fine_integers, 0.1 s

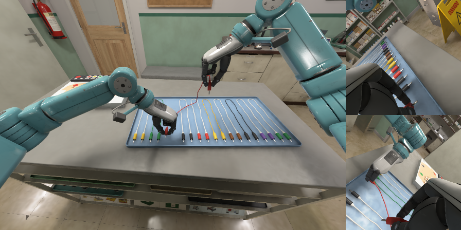R 575 -129 195, 4 -1 -100, 5 100 -1, 0, tips 15 37 124, 16 58 125, 7 44 63. L 473 25 49, 1 0 -100, 0 100 0, 0, tips 15 -36 124, 16 -58 125, 7 -44 63. Base. Head 0 43. Camera 203 0 388, 73 0 -68, 0 -100 0
57487,-12950,19456,811,30963,-178,0,1547,3651,12423,1605,5798,12519,660,4404,6283,47331,2535,4907,-57,31293,35,0,1507,-3611,12421,1629,-5774,12544,687,-4394,6323,0,0,0,7,7512

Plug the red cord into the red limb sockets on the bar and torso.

60027,-16406,19570,2364,30003,-567,0,1714,5205,11856,1862,4256,11913,652,4403,6268,49488,1404,8317,472,30329,-236,0,1614,-4682,12089,1788,-4695,12171,686,-4497,6266,-4,-5,0,30,7495
